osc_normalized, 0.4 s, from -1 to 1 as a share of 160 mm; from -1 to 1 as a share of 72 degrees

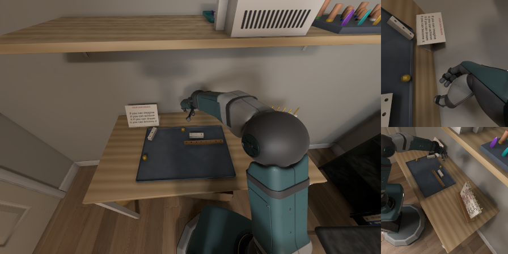R 527 457 919, 37 -9 -92, 33 94 4, 34, tips 15 22 124, 24 72 125, 6 71 125. Base. Head 26 49. Camera 11 207 1437, 60 28 -75, 43 -90 0

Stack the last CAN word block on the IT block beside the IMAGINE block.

[-0.296, 0.458, -0.186, -0.022, -0.054, 0.166, 0.29, 0.000, 0.000, 0.000, 0.000, 0.000, 0.000, 0.000, 0.000, 0.000, 0.000, 0.000, 0.000, 0.000, 0.000]
